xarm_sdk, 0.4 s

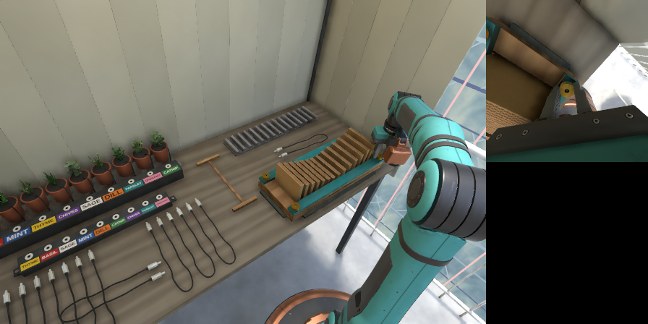R 521 -402 67, 0 0 -100, -46 -89 0, 25. Base. Camera -26 397 805, 66 -27 -70, -36 -93 3
arm.set_servo_cartesian([521.4, -402.5, 67.1, -180.0, -0.1, -27.3])
arm.set_gripper_position(195)
base.move(0.0, 0.0, 0.0)

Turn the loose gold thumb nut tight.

arm.set_servo_cartesian([521.7, -402.6, 67.3, -179.9, 0.0, 3.1])
arm.set_gripper_position(277)
base.move(0.1, 0.1, 0.0)
